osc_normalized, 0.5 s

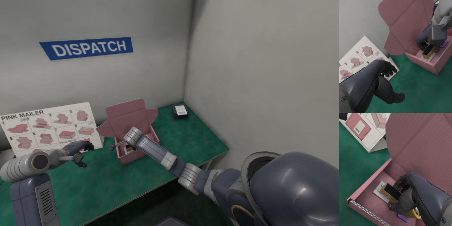R 571 12 844, 1 -1 -100, 99 14 1, 41, tips 15 19 125, 21 75 125, 4 75 126, -12 75 122, -28 76 109. L 523 213 939, 8 -4 -100, -95 30 -9, 64, tips 15 -7 124, 21 -87 126, 3 -86 125, -12 -87 121, -28 -89 109. Base. Camera 111 -34 1455, 69 -31 -65, -41 -91 0

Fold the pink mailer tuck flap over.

[-0.022, 0.000, 0.409, 0.000, 0.000, 0.000, 0.14, 0.000, 0.000, 0.000, 0.000, 0.000, 0.000, 0.000, 0.000, 0.000, 0.000, 0.000, 0.000, 0.000, 0.000, 0.000, 0.000, 0.000, 0.000, 0.000, 0.000, 0.000, -0.34, 0.000, 0.000, 0.000, 0.000, 0.000, 0.000, 0.000, 0.000, 0.000, 0.000, 0.000, 0.000, 0.000, 0.000, 0.000, 0.000, 0.000, 0.000]
